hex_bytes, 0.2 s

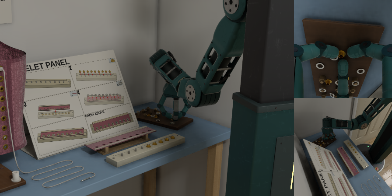R 116 625 1717, 0 100 0, -85 0 -53, 18, tips 0 -17 136, 15 9 137, -15 9 137. Base. Camera 1391, 1 30 95, 100 -3 0

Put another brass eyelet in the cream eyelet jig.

80680680F800800800E10800800800800800800800800800800800800
